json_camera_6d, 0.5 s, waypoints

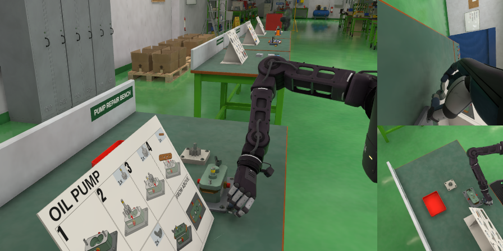R 109 218 874, -57 81 9, 13 21 -97, 21, tips 13 15 91, 14 61 92, 5 37 57, -9 35 50, -18 34 45. Base. Camera 1375, 1 -94 -34
{"arm": {"position": [0.109, 0.218, 0.874], "rotation": [0.808, 0.544, 0.225, 0.132, 0.206, -0.970], "gripper": 0.021, "thumb": [0.013, 0.015, 0.091], "index": [0.014, 0.061, 0.092], "middle": [0.005, 0.037, 0.057], "ring": [-0.009, 0.035, 0.050], "little": [-0.018, 0.034, 0.045]}, "base": [0.000, 0.000, 0.000]}

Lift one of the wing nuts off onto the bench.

{"arm": {"position": [0.160, 0.206, 0.882], "rotation": [0.887, 0.434, 0.156, 0.078, 0.193, -0.978], "gripper": 0.018, "thumb": [0.013, 0.017, 0.090], "index": [0.014, 0.057, 0.090], "middle": [0.005, 0.037, 0.057], "ring": [-0.009, 0.035, 0.050], "little": [-0.018, 0.033, 0.046]}, "base": [0.000, 0.000, 0.000]}
